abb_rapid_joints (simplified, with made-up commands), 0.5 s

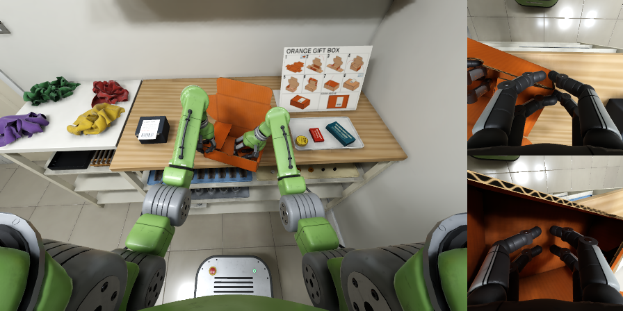R joints -6 7 43 55 70 -122 -32, 565 -31 901, 5 47 -88, 7 88 47, 12, tips 18 -13 144, 18 15 146, -18 15 146, -18 -13 146. L joints -10 6 57 52 61 -149 -17, 555 117 956, 4 0 -100, -4 100 0, 2, tips 18 12 147, 18 -6 144, -18 13 130, -18 18 147. Torso joints 735. Base. Head 0 56. Camera 99 0 1570, 56 0 -83, 0 -100 0
T_ROB_R: MoveAbsJ [-5.9,7.1,43.4,54.9,69.6,-121.7,-31.6], v10, fine, tool0;
T_ROB_R: g_MoveTo 12.2;
T_ROB_R: Set_thumb [18.2,-12.9,144.4];
T_ROB_R: Set_index [18.4,15.3,146.3];
T_ROB_R: Set_middle [-18.4,15.3,146.2];
T_ROB_R: Set_ring [-18.4,-13.1,145.5];
T_ROB_L: MoveAbsJ [-9.7,5.8,57.1,52.3,60.9,-149.1,-17.4], v10, fine, tool0;
T_ROB_L: g_MoveTo 2.3;
T_ROB_L: Set_thumb [18.0,11.9,147.0];
T_ROB_L: Set_index [18.4,-6.4,144.3];
T_ROB_L: Set_middle [-18.4,12.5,130.4];
T_ROB_L: Set_ring [-18.4,18.1,147.1];
Set_torso [735.1];
Set_base [0.0,0.0,0.0];
Set_head [0.1,56.0];

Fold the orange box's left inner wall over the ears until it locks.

T_ROB_R: MoveAbsJ [-6.1,7.2,42.3,54.9,68.9,-120.5,-32.5], v20, fine, tool0;
T_ROB_R: g_MoveTo 15.1;
T_ROB_R: Set_thumb [18.1,-16.4,147.0];
T_ROB_R: Set_index [18.4,15.6,146.6];
T_ROB_R: Set_middle [-18.4,16.3,146.8];
T_ROB_R: Set_ring [-18.4,-15.9,146.5];
T_ROB_L: MoveAbsJ [-9.7,6.0,54.5,52.1,59.2,-148.0,-18.6], v30, fine, tool0;
T_ROB_L: g_MoveTo 0.0;
T_ROB_L: Set_thumb [18.0,4.4,146.4];
T_ROB_L: Set_index [18.4,-6.3,146.2];
T_ROB_L: Set_middle [-18.4,-5.3,146.5];
T_ROB_L: Set_ring [-18.4,15.9,146.5];
Set_torso [732.7];
Set_base [-0.2,0.0,0.0];
